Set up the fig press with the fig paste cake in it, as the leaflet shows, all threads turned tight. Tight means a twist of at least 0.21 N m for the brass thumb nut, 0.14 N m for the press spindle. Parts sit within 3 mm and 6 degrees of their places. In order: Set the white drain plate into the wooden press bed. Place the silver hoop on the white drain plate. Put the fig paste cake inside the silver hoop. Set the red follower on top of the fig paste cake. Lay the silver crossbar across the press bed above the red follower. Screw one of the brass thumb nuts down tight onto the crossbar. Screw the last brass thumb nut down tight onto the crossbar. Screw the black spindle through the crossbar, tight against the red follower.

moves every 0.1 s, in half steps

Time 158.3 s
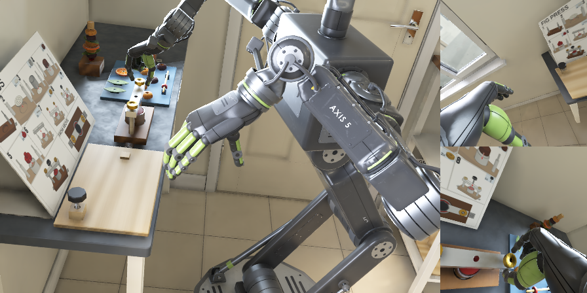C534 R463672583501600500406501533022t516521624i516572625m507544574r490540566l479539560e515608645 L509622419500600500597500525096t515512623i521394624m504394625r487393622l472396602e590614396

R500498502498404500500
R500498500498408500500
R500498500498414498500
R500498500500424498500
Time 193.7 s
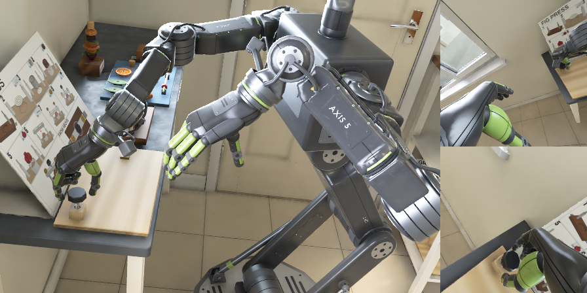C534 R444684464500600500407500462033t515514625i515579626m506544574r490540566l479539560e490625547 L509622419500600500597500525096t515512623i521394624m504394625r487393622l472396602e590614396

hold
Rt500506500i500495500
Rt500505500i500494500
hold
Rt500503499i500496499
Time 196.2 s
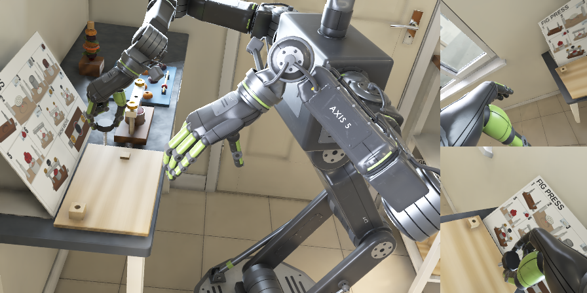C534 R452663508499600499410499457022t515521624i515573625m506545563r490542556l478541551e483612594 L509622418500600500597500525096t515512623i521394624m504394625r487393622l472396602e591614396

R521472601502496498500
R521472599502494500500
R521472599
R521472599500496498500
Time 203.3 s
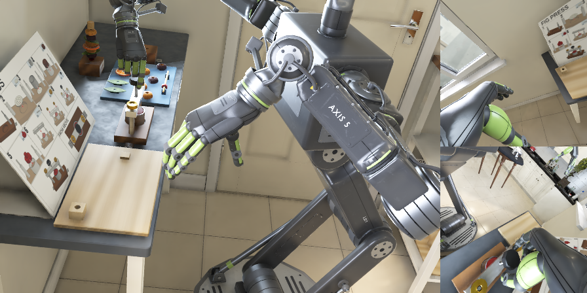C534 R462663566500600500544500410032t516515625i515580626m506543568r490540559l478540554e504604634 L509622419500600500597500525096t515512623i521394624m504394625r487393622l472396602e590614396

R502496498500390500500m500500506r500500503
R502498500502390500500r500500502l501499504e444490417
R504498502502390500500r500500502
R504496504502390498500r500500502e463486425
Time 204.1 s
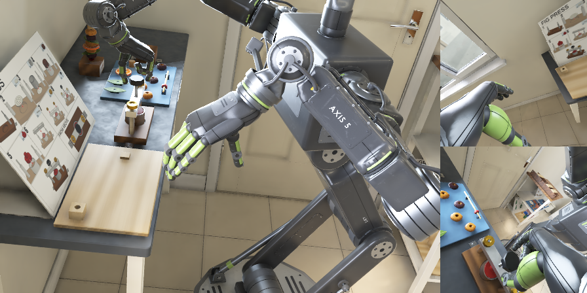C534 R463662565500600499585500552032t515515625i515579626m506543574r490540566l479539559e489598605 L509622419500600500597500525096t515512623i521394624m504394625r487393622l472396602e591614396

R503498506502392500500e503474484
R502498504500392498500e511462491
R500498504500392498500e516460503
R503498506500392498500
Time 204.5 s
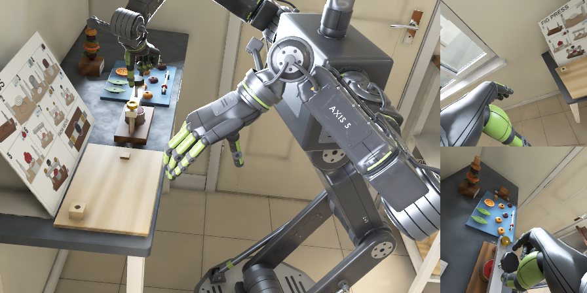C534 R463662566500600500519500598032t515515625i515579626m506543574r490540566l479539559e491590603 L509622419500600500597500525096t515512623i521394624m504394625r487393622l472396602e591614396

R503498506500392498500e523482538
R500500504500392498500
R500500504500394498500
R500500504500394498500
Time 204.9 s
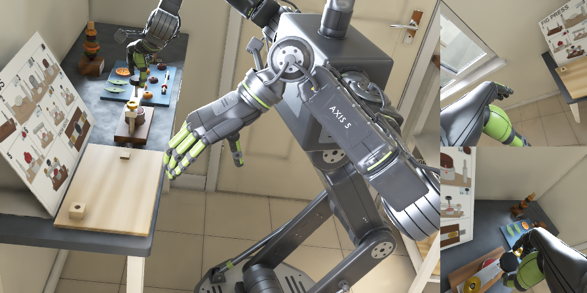C534 R463662566501600500441501580032t515515625i515579626m506543574r490540566l479539559e497588615 L509622419500600500597500525096t515512623i521394624m504394625r487393622l472396602e590614396

R502500502500392498500e546532594
R502500500498390498500e557554603
R500500500498394498500
R500500502500400500500
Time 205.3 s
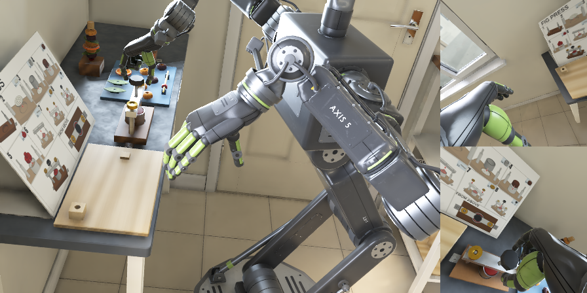C534 R463663566501600500402501521032t515515625i515579626m506543574r490540566l479539559e508597636 L509622419500600500597500525096t515512623i521394624m504394625r487393622l472396602e591614396

R500498502500406500500
R500500500498412498500
R500500500498418498500
R498500502498432500500
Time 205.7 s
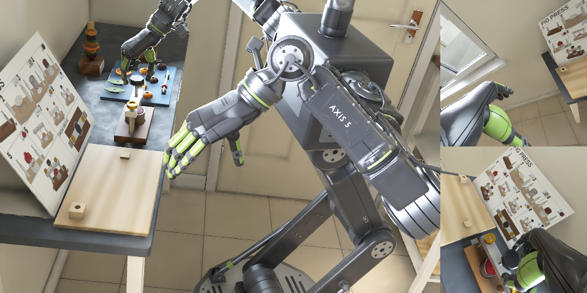C534 R462662566500600501416501446032t515515625i515579626m506543574r490540566l479539559e518606647 L509622419500600500597500525096t515512623i521394624m504394625r487393622l472396602e590614396

R498498502498462500500
hold
hold
hold
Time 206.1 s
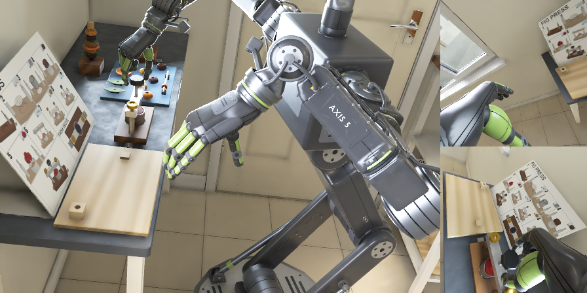C534 R462662567500600500426500433032t515515625i515579626m506543574r490540566l479539559e520607648 L509622419500600500597500525096t515512623i521394624m504394625r487393622l472396602e590614396

hold
hold
R504498500
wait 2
Rt500503500i500497500
R502498500500502500500t500505500i500495500
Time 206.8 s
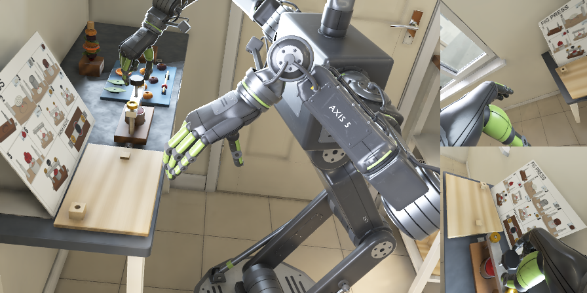C534 R462662566500600500426500433031t515515625i515578626m506543574r490540566l479539559e520607647 L509622419500600500597500525096t515512623i521394624m504394625r487393622l472396602e590614396

R502498500500506500500i500495500
R502498502500514500500t500505500i500494500
R502498502500534502500t500505500i500499500
R504498502500556502500t500505500e483500487
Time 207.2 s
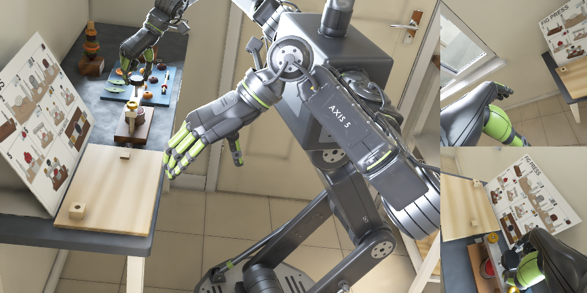C534 R462663566500600500417500444024t515520625i515574626m506543574r490540566l479539559e519606647 L509622419500600500597500525096t515512623i521394624m504394625r487393622l472396602e590614396

R504498502500576500500t500503499i500494499e466506479
R502500502500592500500t501509498i501486497m500500498r500501498l500500498
R502498502500602502500t502515496i502480495m500500497r500500497
R502496502502608502500t502516496i502480495m500500497l501500497
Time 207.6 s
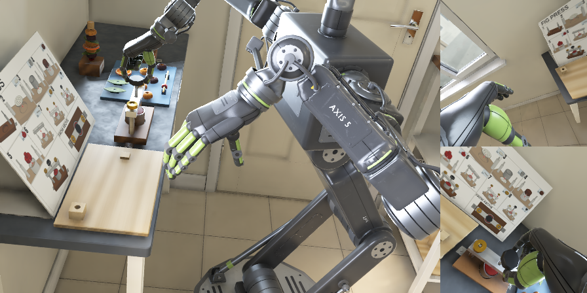C534 R463663567501600500400501497022t515522624i515573625m506543573r490540565l479539558e509605639 L509622419500600500597500525096t515512623i521394624m504394625r487393622l472396602e590614396

R502496502502610502500t502517496m500500497r500500497e424466406
R502496502500612502500i502483496m500500497r500500497l501501497
R504496502500612502500m500500497r500500497e449454402
R502494502502612502500m500500497r500500497l500500498e464444405
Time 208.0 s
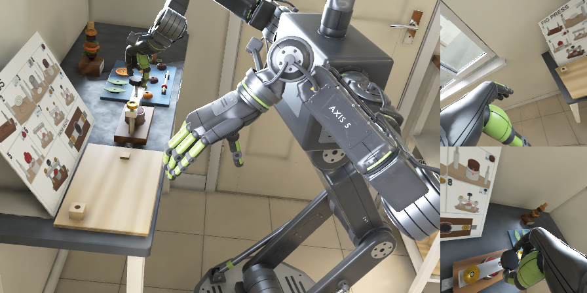C534 R463663566501600499430501572022t515521624i515571625m506544569r490540561l479540555e495597619 L509622419500600500597500525096t515512623i521394624m504394625r487393622l472396602e590614396

R500494504502614502500m500500497r500501497l500500498e473460416
R500494504500614502500e482470431
R500494504500612502500m500500497r500501498l500501498
R500494504500612502500
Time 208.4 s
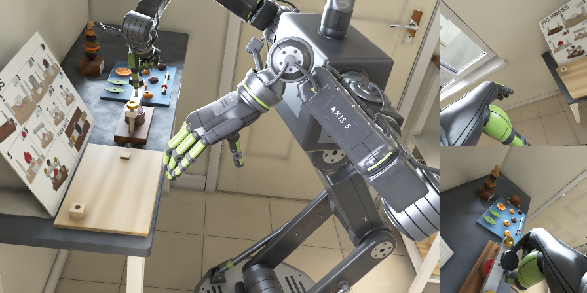C534 R463663565500600500518500598022t514520624i515571625m506544565r490541558l479540553e490592604 L509622418500600500597500525096t515512623i521394624m504394625r487393622l472396602e591614396

R500496504500612502500e488516483
R500496504498612502500t504519496m500501499r499501499l500501499
R500496504498614502500
R498496504498614502500
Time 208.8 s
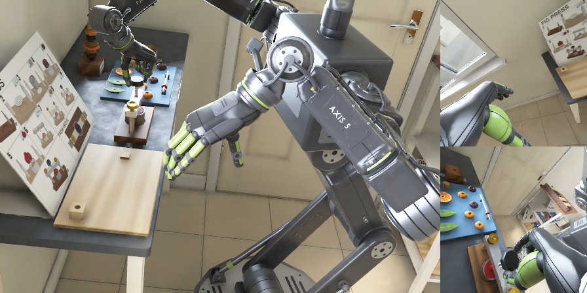C534 R463664565500600500585500552022t513520624i515571625m506544563r490542557l478541551e489596603 L509622418500600500597500525096t515512623i521394624m504394625r487393622l472396602e591614396

R498496504498612502500t505519496i502485497r500502499
R500496504498612502500
R501498506498614502500
R501498506496614502500
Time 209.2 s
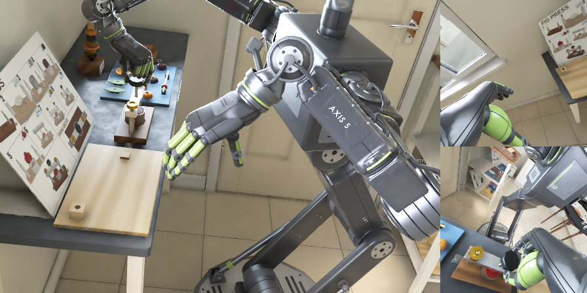C534 R462664565500600501596501471022t513520624i515571625m506545563r490543556l478541551e492599615 L509622419500600500597500525096t515512623i521394624m504394625r487393622l472396602e591614396

R501498506496614502500
R503498506498614502500t506519496i502484496e558518589
R503498506498614502500
R503500506498614504500
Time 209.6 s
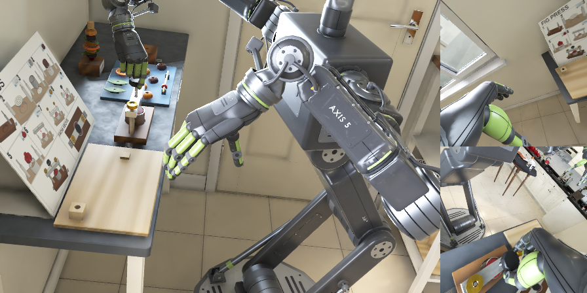C534 R462664565500600501541501409022t513521624i514572625m506545563r490543556l478541551e504601633 L509622419500600500597500525096t515512623i521394624m504394625r487393622l472396602e591614396

R505500506498604502500
R506498503498592502500
R504498504498580502500
R506498501498550502500
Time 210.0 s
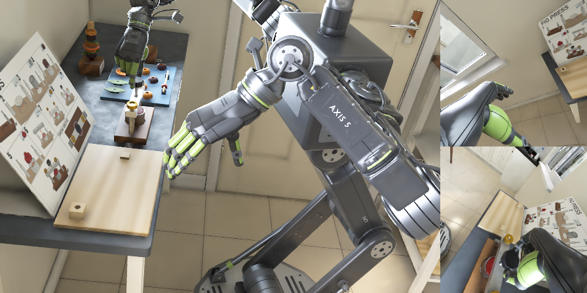C534 R462664566500600501473501404022t514522624i514573625m506545563r490543556l478541551e516601644 L509622419500600500597500525096t515512623i521394624m504394625r487393622l472396602e591614396

hold
hold
hold
R504498500
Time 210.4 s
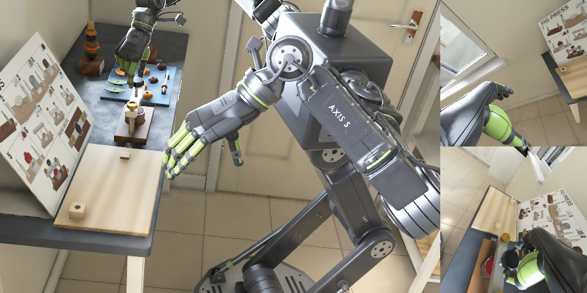C534 R462664566500600500465500406022t515522624i514573625m506545563r490543556l478541551e517601645 L509622419500600500597500525096t515512623i521394624m504394625r487393622l472396602e591614396

hold
hold
R504498500
Rt503514497i502485497
R504498500500492500500t501506499i501494499
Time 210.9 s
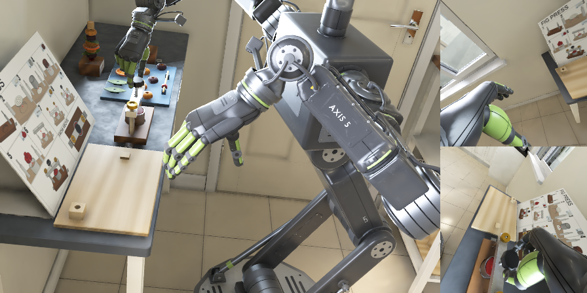C534 R461664566500600500465500406022t515522624i514573625m506545563r490543556l478541551e517601644 L509622419500600500597500525096t515512623i521394624m504394625r487393622l472396602e591614396

R506498499500482500500t500499500i500501500e492516499
R506498499500458500500t500497500i500503500e479526492
R504498500500430498500t500496500i500504500
R502498500498408498500t500493500i501505500m500499504r500498503l500500502
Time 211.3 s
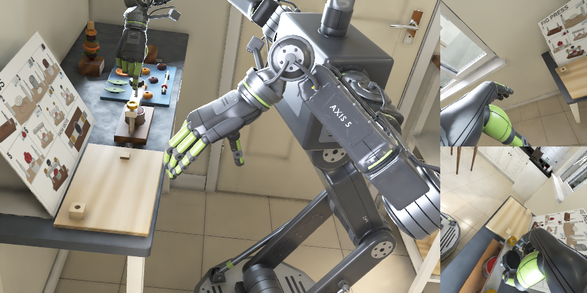C534 R462664566500600501505501400027t515518624i514577625m506545563r490543556l478541551e512604642 L509622419500600500597500525096t515512623i521394624m504394625r487393622l472396602e591614396

R500498498498396500500t500495500m500500506r500499503l500499503
R500498498498392500500i501501500m500500506r500498507l501498506
R502496500500392498500m500500506r500500504
R504496502500390498500m500499505r500499502l500500503
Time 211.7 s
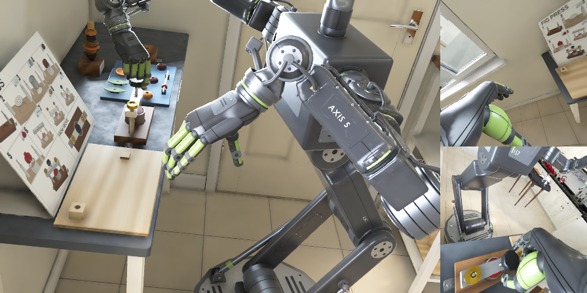C534 R462664565500600500576500436032t515514624i515579625m506544571r490541562l479539557e498605627 L509622419500600500597500525096t515512623i521394624m504394625r487393622l472396602e590614396

R504496502500390500500r500500502l500500502e449488418
R502498504502392500500m500500502
R502496504502392500500t500501500r500500502l501499502
R502498504502392500500r500500502e477486440
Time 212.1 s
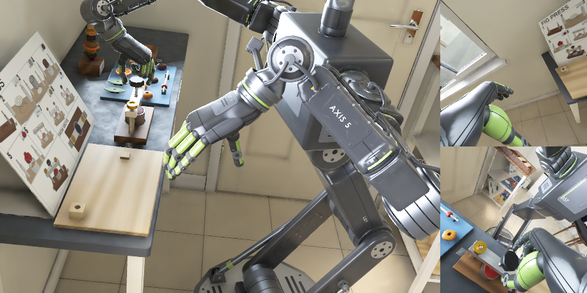C534 R463664565500600499599500513032t515514624i515579625m506544574r490541564l479539559e490603611 L509622419500600500597500525096t515512623i521394624m504394625r487393622l472396602e591614396

R502498504502392500500m500500501e487468447
R503496506500392500500r500499501
R503496506500392498500r500499501
R503498506500392498500
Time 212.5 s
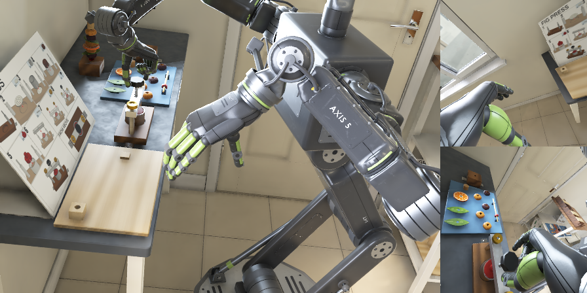C534 R463663565500600499566500575031t515515624i515579625m506543574r490540565l479539559e488598604 L509622418500600500597500525096t515512623i521394624m504394625r487393622l472396602e591614396

R502500504500392500500
R502500504500392500500
R500498504500392498500e517484529
R500498504500392498500
